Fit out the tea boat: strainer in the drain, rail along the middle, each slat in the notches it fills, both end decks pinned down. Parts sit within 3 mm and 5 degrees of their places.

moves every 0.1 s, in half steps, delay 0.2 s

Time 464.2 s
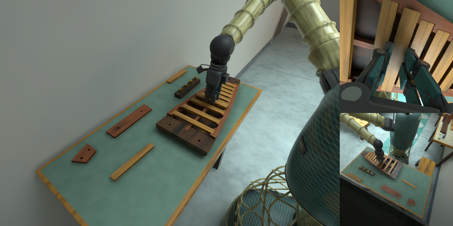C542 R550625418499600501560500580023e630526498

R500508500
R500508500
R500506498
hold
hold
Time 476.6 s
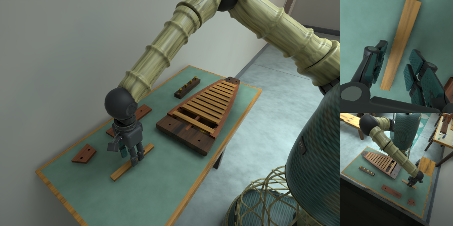C542 R470634346498600500424499565042e546524424

R500520498
R500518500e492514502
R500512500
hold
hold
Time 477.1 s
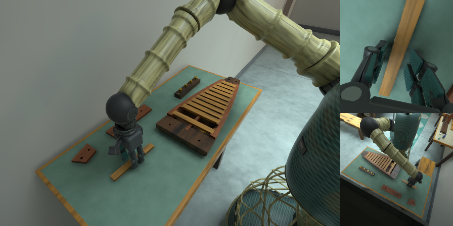C542 R469638346499600500424499565042e544527424

R502498500500500500460
R500500500500500500460
R500500500500500500460
hold
hold
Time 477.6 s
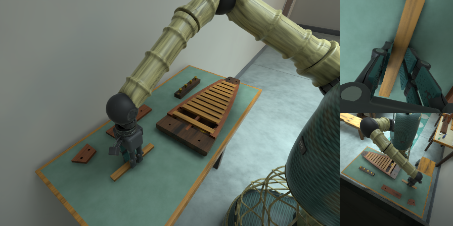C542 R469638346498600500424499565024e544527424

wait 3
R500484500500502500500
R502466502
R515440511500510500500
R531424522500522500500e543448525
R554434539500536500500
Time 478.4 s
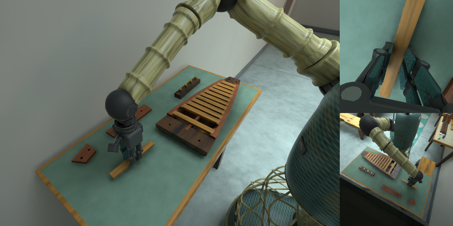C542 R472629348498600500428498570023e548522425

R571456554500550498500
R581476560500558498500e568436540
R583488561500560498500e568442538
R584494563500558498500e569446532
R584496563502560498500e572446527
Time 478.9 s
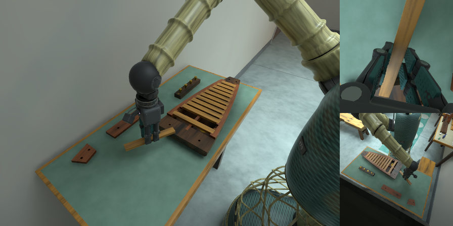C542 R492620363498600500470499595023e565504435

R586496563502560498500
R584494563500560498500
R584496563500560498500e577450515
R581496562502558498500e574456512
R578500556502554498500e569458507
